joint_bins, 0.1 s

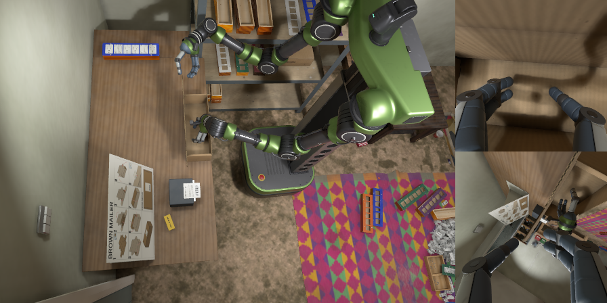R joints 21 18 98 81 -66 160, 648 -199 1079, 26 86 -43, -81 -5 -59, 39, tips 0 -29 145, 12 28 146, -12 28 147. L joints -20 14 86 32 -70 95, 611 -6 822, 39 3 -92, -5 -100 -6, 57, tips 0 38 146, 12 -36 146, -12 -37 147. Torso joints 628. Base. Camera 732 596 2367, -17 -30 -94, -98 13 13

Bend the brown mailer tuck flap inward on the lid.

124 128 127 127 132 127 80 128 128 128 128 128 128 128 128 128 128 128 128 128 128 128 124 128 128 128 128 128 128 128 128 128 128 128 128 128
